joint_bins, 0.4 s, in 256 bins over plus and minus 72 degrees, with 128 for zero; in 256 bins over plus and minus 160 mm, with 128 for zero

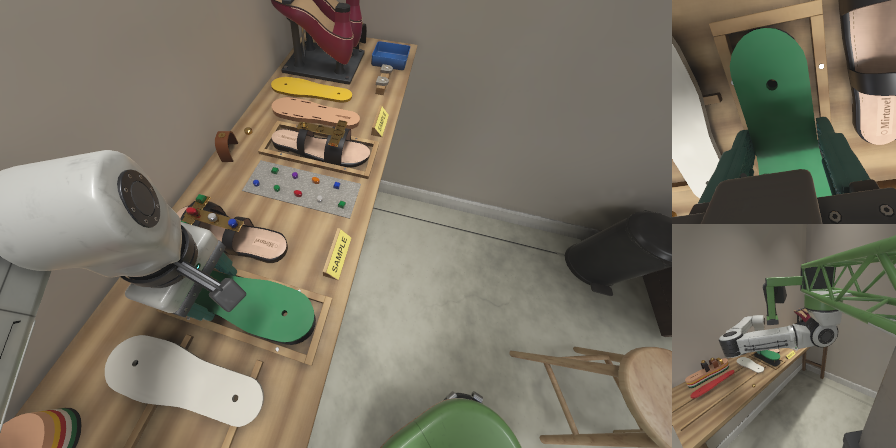R joints -91 84 93 102 -83 -89 -57, 678 279 68, 0 1 -100, 71 -70 -1, 60. Torso joints 404. Base. Head -28 60. Camera 501 164 448, 44 -23 -87, -47 -88 0

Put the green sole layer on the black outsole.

128 128 130 128 129 130 128 138 127 128 128 128 128 128
